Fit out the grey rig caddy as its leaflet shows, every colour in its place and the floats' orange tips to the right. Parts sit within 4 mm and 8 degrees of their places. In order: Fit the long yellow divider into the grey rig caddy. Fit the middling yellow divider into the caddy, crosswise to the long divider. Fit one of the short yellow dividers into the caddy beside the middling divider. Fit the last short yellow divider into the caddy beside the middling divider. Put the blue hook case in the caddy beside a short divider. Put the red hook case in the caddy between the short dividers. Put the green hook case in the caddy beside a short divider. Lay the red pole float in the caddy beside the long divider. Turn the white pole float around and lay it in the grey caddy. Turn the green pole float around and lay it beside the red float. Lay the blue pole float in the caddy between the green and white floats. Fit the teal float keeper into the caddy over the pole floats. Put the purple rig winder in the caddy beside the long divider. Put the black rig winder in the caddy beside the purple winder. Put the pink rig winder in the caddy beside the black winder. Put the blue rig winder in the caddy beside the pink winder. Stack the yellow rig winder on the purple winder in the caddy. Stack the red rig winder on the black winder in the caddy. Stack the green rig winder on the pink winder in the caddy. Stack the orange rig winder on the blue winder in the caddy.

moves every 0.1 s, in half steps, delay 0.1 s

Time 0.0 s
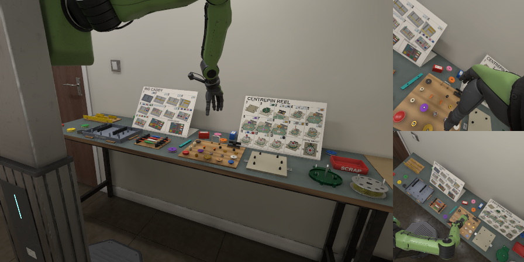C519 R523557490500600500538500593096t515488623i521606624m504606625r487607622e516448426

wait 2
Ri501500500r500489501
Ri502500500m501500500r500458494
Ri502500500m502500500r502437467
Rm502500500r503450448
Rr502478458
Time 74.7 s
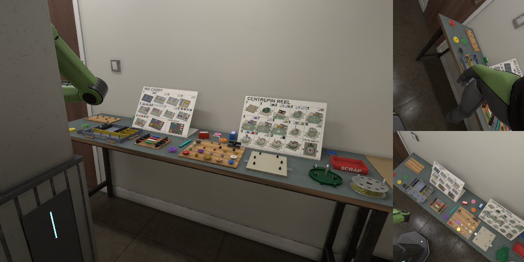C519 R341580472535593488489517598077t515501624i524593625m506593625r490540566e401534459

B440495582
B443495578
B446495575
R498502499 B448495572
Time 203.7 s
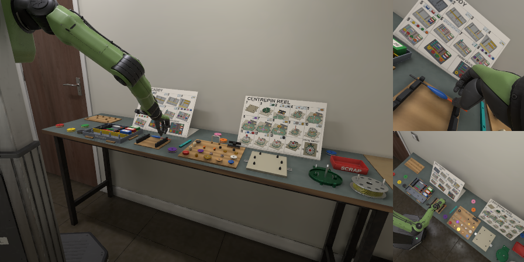C519 R457601530506599514537484591014t515532625i523561626m506561626r490540566e443513442

R498522499502500501500
R498526499
R498524499
R498522499
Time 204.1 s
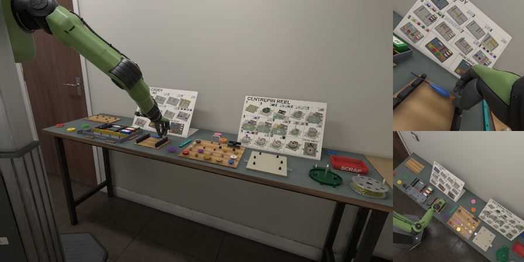C519 R457604530506599515537483591014t515532625i523561626m506561626r490540566e440517441

R500518500500500500500
hold
R500504500500500500500
hold
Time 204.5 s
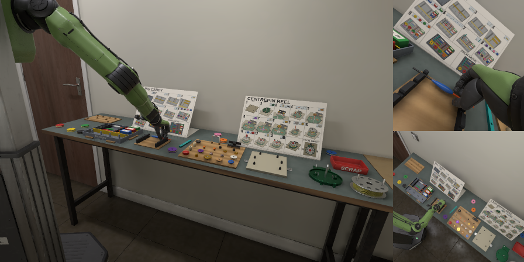C519 R456608530506599516537483591014t515532625i523561626m506561626r490540566e437521441

hold
Rt500506500i500495500m500495500
Rt500507500m500494500
Rt500507500i500494500m500494500
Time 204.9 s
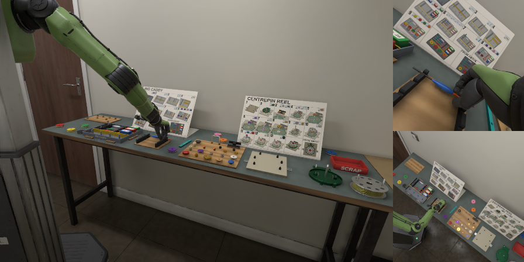C519 R456608530506599516537483591009t515535625i523559626m506559626r490540566e437521441

Rt500506500i500494500m500494500
R500496500i500494499m500495499
R500488500t500506498i500498499m500497498
R499480502498500499500t501508497r500500498
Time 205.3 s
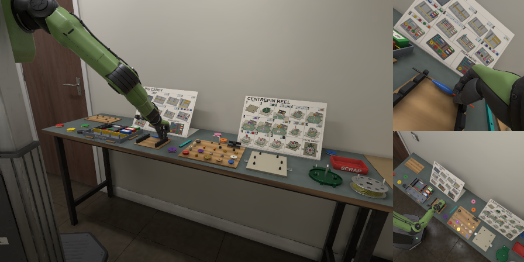C519 R456608530506599516537483591001t515538626i524554626m507554626r490540566e437520441

R496470505497500497500r500500497
R488468511493504494500i499498499
R477472522494514492500i499496498r500500497
R463482535495526496500
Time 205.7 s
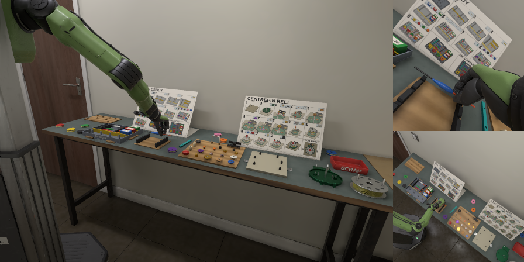C519 R455602531510599513539484591000t515540625i524556626m507555626r490540563e441516442

R450490542498532501500
R444492544496532505500i499498499r500501498
R437490544495532509500
R432488543495530511500
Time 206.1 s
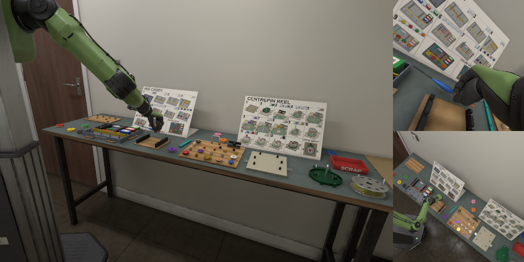C519 R445600539511599508558487581000t515540625i523555625m507555626r490541560e434526445

R433488537495524511500
R443490532495518511500
R466494517496510507500
R486498506
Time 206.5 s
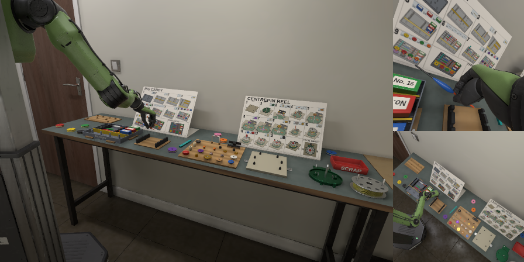C519 R433598546504600503571495571000t515540625i523556625m507555626r490541560e423536453

hold
hold
B500500501
B498500508
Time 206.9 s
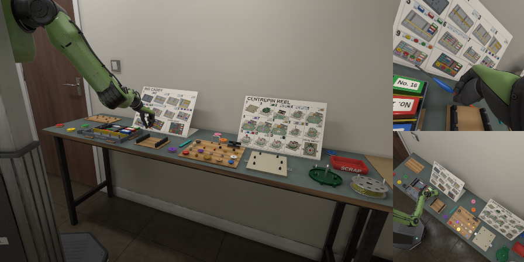C519 R432597546503600503571496570000t515540625i523556625m507555626r490541560e422537454

B494500522
B490500540
R498498499 B487499555
B484499565
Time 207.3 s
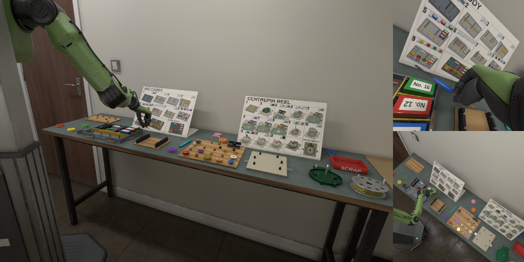C519 R424598551503600503565496575000t515540625i523556625m507555626r490541560e421537457

R497498503 B482499571
B481499574
B481499574
B483499568
